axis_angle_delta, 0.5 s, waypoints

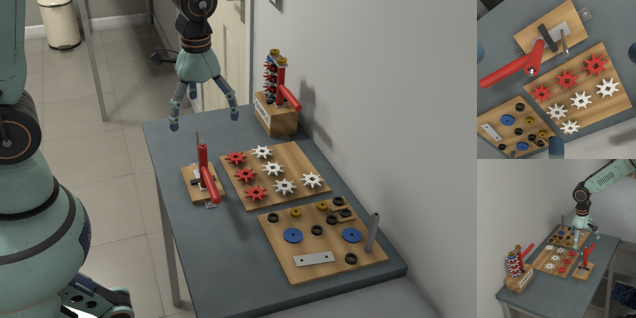R 354 50 206, 1 1 -100, 86 50 1, 135, tips 0 -76 147, 66 38 147, -65 38 147. Base. Camera 172 -846 771, 23 76 -61, 96 -29 0

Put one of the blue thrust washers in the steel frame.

position: 3.4 -5.9 -2.8; rotation: -0.81 -0.54 0.21 0.2; gripper: 9.7; thumb: 0.0 1.5 0.0; index: -1.9 -1.1 -0.1; middle: 2.0 -1.1 -0.1
base: 0.0 0.0 0.0
